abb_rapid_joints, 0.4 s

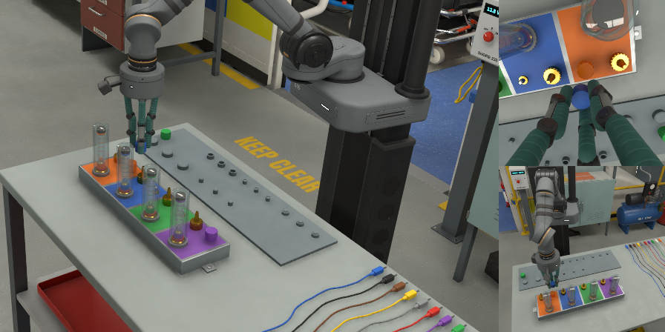R joints -21 28 39 92 -15 58 118, 609 8 109, 0 0 -100, 64 -77 0, 24. Torso joints 772. Base. Camera 1232 1496 990, -46 -74 -50, -87 48 9
MoveAbsJ [-21.1,28.1,39.0,92.0,-15.2,57.6,117.8], vmax, fine, tool0;
g_MoveTo 24.1;
Set_torso [772.5];
Set_base [0.0,0.0,0.0];

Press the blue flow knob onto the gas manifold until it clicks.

MoveAbsJ [-27.5,24.6,40.4,90.3,-15.6,57.8,124.1], vmax, fine, tool0;
g_MoveTo 16.5;
Set_base [0.0,0.1,0.0];
